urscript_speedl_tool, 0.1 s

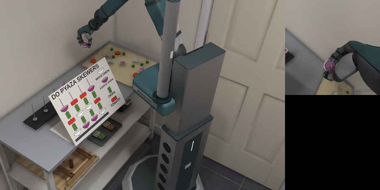R -274 1048 1607, 0 100 0, -85 0 53, 32, tips 15 21 124, 21 68 126, 4 67 125. Base. Camera 1345, 3 66 75, 100 -5 0

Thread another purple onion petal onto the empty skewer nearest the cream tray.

speedl(in_tool([0.147, 0.065, 0.000, 0.03, -0.02, -0.24]), a=5)
rq_move(209)
set_thumb([0.000, 0.000, 0.000])
set_index([0.000, 0.000, 0.000])
set_middle([0.000, 0.000, 0.000])
set_base([0.000, 0.000, 0.00])
